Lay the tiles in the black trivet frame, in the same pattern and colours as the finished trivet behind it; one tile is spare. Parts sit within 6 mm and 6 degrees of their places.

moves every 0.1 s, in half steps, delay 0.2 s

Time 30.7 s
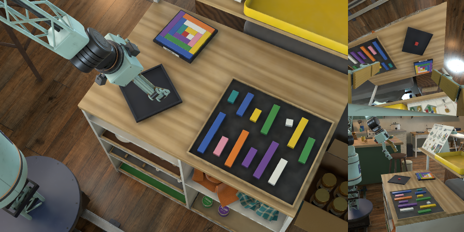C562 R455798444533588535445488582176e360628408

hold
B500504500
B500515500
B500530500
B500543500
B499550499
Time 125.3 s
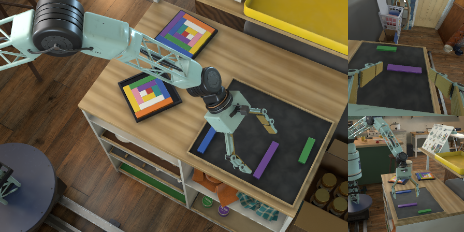C562 R547858398556574463446499416161e411718425

R502502500499498496500
hold
hold
hold
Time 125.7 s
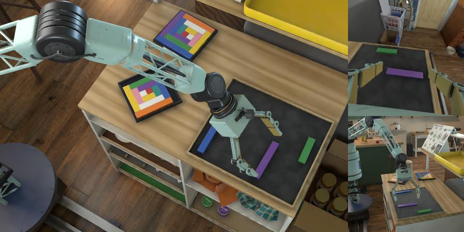C562 R549858397558573464447500415161e411719425

R505512497
R509524496
R512532495
R512526495
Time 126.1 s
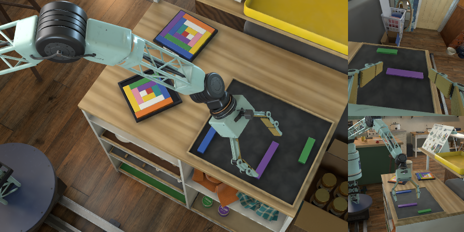C562 R550860397558573464447500415161e412721424

R507522496
R503518497500500500500
R502508499
hold
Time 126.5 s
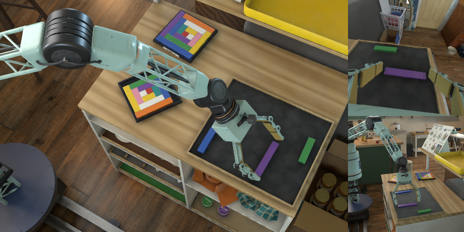C562 R551866396558573464447500415161e414726424

hold
hold
hold
R500500500500500500482
hold
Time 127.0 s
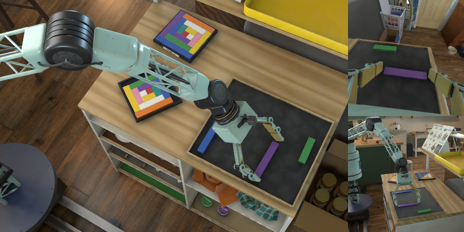C562 R552867395558573464447500415161e414727424

hold
hold
hold
hold
R500496500
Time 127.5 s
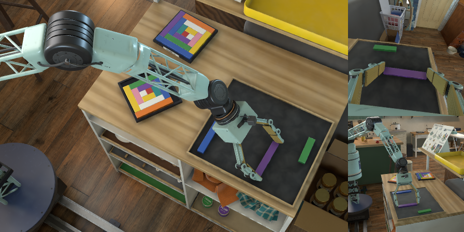C562 R552866395558573464447500415149e414727424

R498480501
R492462506500498500500
R470452528500492500500
R447454547500484502500
R439464555500482502500
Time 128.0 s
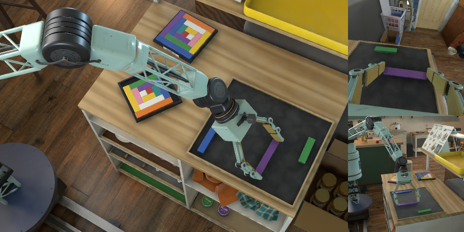C562 R550861397559573465449500414149e411719425

R439480555501482502500
R439490553501482502500
R439492553501480504500
R440494551501480504500
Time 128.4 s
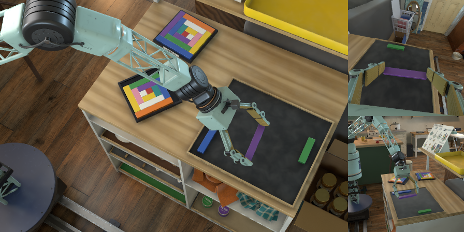C562 R538854409564572473461500408149e404703428

R440496549501482504500
R440498551501482502500
R439500553501480502500
R436500556501478502500
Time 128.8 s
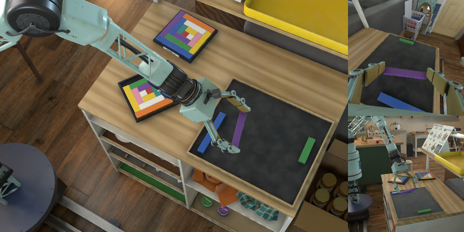C562 R525852420567572483475500403149e399694430

R433500562501476502500
R428502566501476502500
R424504572501474504500
R422506573501472504500
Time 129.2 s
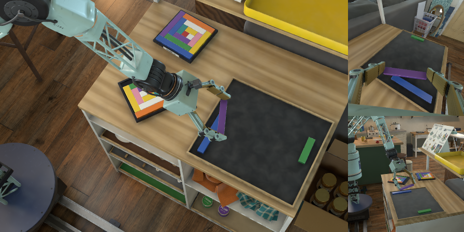C562 R510852433569572494492500400149e395687433

R422508573501472502500
R424508574501472502500
R424510574501472502500
R424512574503472503500
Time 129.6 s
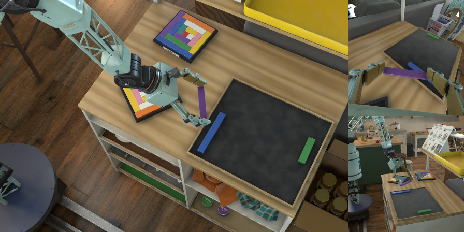C562 R493853449568573507511499401149e391682438

R424514574503472503500
R427514568501472502500
R433516563502474500500
R448514551504480501500
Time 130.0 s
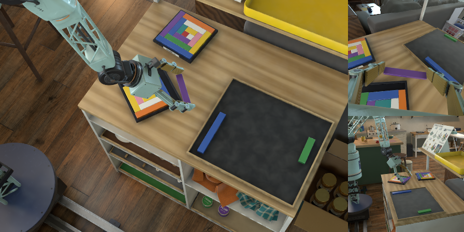C562 R476856464565573520531499405149e389680443

R465512534503486503500
R482508516501490502500
R495502505
hold
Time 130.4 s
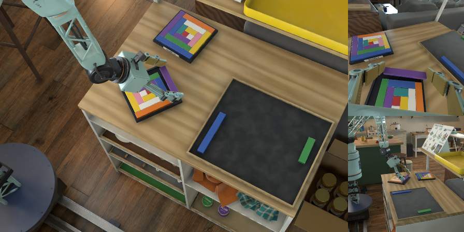C562 R465858474562573529542500409149e389681445

hold
R500514502
R500528502
R501528502
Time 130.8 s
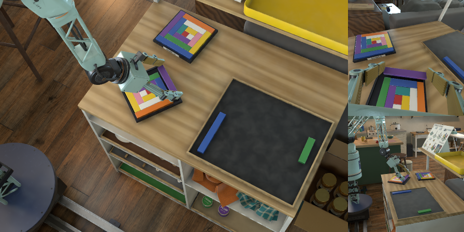C562 R465859474561573530544500410149e390682445

R500518500
R494510499
R491506496
R493506496
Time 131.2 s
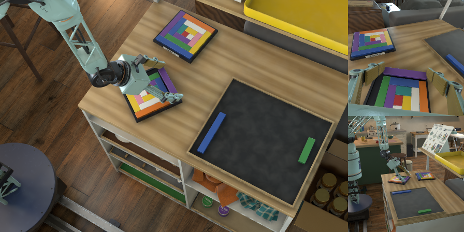C562 R465864474561573530543500410149e393686445

R496510499
R500512500
R502508499
hold
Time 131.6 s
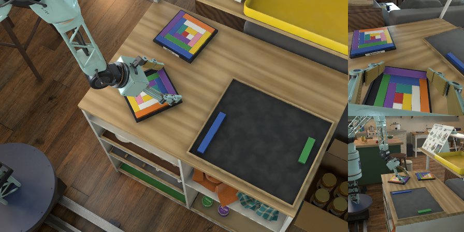C562 R464866474562573530544500410149e394688445

hold
R500502500
hold
R500502500500500500510
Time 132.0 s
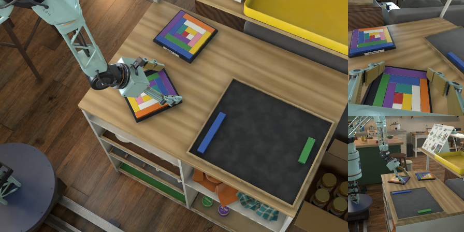C562 R464866474562573530544500410149e394688445

R500502500500500500507
hold
hold
R500496500
R502480500
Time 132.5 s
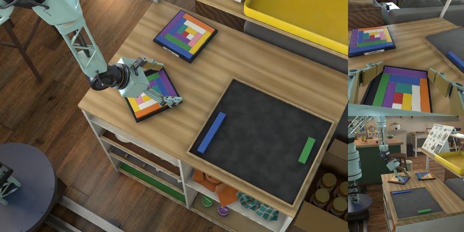C562 R464867474562573530543500410156e394689445

R505462495500502500500
R518450478500512502500
R534450457500524502520
R545462443500532502500
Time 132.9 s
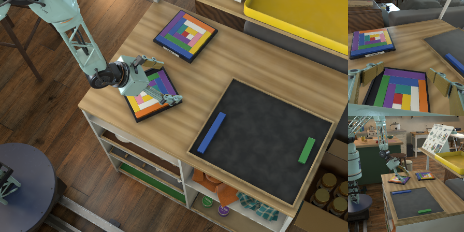C562 R465861473562573529542500409156e390682444

R551476437500536502500
R553488435498538501500
R551494435498538501500
R553500435498538501500
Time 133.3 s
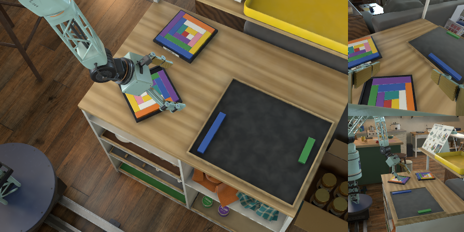C562 R475854460566574514519502402176e387678442

R554502433498538501500
R554506433496538499500
R552510433496538499500
R549514436496538501500
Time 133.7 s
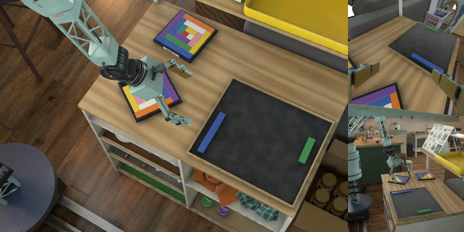C562 R487853445566575496492502400176e389681441

R546516439496536501500
R545520443498534500500
R543520445498532500500
R534518457496526499500
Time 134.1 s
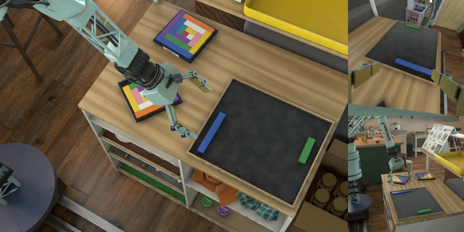C562 R498856432561576479466501406176e394688441

R521514472496518499500
R510508486
R503504495498504500500
hold
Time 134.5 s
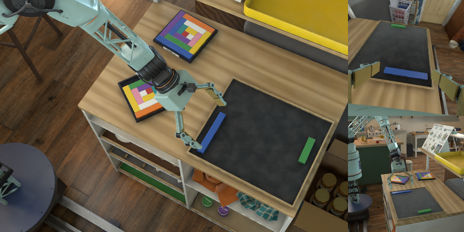C562 R504860424556577469452501413176e397693441

hold
R505520497
R512536495
R512540493
